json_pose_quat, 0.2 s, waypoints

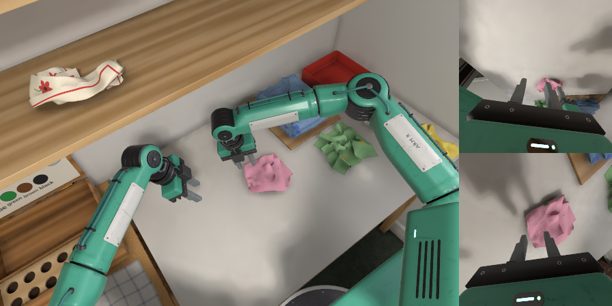R 619 -23 74, -13 -24 -96, -45 -85 27, 36. L 574 174 161, -18 -43 -88, 92 -38 0, 38. Base. Camera 134 279 938, 52 -26 -81, -53 -84 -7
{"right": {"position": [0.619, -0.023, 0.074], "rotation": [0.132, 0.961, -0.238, -0.037], "gripper": 0.036}, "left": {"position": [0.574, 0.174, 0.161], "rotation": [0.133, 0.806, 0.540, -0.201], "gripper": 0.038}, "base": [0.000, 0.000, 0.000]}

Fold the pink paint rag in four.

{"right": {"position": [0.618, -0.024, 0.094], "rotation": [0.110, 0.953, -0.280, -0.043]}, "left": {"rotation": [0.132, 0.806, 0.540, -0.201]}}
